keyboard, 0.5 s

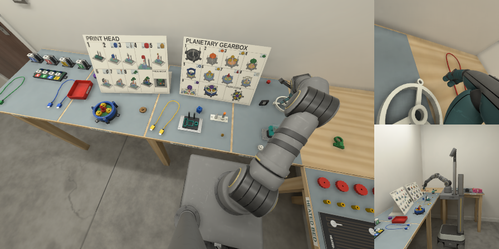R 571 636 489, 0 100 0, 91 0 40, 81, tips 13 -27 94, 18 105 94, 3 106 95. Base. Camera 687, 0 89 46, 100 0 0

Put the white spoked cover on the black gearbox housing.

> a1 f31 w1
